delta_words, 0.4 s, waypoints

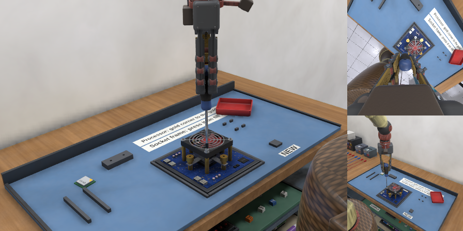R 57 334 858, -1 100 0, 5 0 100, 31. Camera 596, -2 43 90, 100 4 0

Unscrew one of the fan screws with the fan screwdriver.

R right 1 cw 50 close 9
